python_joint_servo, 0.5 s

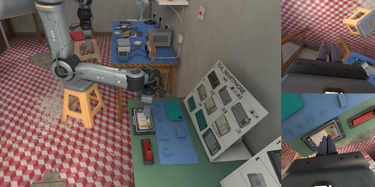R joints -2 -4 66 94 -49 -90 -127, 234 -533 86, 0 0 -100, -93 -36 0, 7. L joints 74 18 -102 85 -72 -13 119, 455 70 191, -1 0 -100, 62 79 -1, 15. Torso joints 643. Base. Camera -405 -906 721, 68 44 -58, 56 -83 3
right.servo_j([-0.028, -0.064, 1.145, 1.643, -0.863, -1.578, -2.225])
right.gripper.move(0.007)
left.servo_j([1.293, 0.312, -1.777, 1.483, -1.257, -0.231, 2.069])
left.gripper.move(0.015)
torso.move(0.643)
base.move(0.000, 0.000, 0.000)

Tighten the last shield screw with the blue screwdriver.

right.servo_j([-0.064, -0.109, 1.058, 1.687, -0.386, -1.565, -1.574])
right.gripper.move(0.000)
left.servo_j([1.294, 0.313, -1.776, 1.486, -1.259, -0.230, 2.070])
